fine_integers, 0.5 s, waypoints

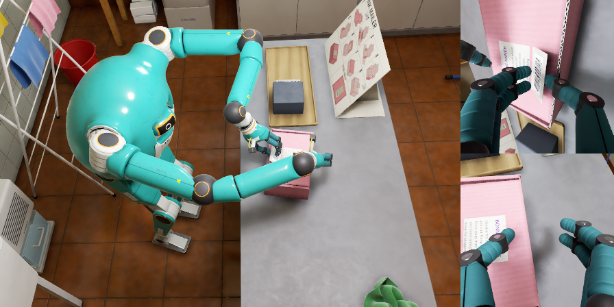R 684 10 118, 12 64 -76, 99 -2 14, 60, tips 0 -39 146, 12 38 147, -12 38 147. L 537 8 106, 53 5 -85, -84 -7 -53, 16, tips 0 17 145, 12 -16 146, -12 -16 147. Base. Camera 706 -810 1386, -21 51 -84, 96 27 -7
68384,972,11845,-18386,-18859,-8086,6030,0,-3931,14592,1152,3813,14657,-1151,3807,14698,53702,831,10631,-19704,18137,-5144,1595,0,1741,14535,1151,-1568,14611,-1151,-1562,14659,0,0,0

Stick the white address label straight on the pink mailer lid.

70023,746,9329,-19632,-17914,-8453,6024,0,-3984,14590,1151,3833,14656,-1152,3861,14694,53705,828,10575,-19710,18143,-5141,1555,0,1724,14529,1152,-1591,14557,-1151,-1511,14651,-3,-23,0
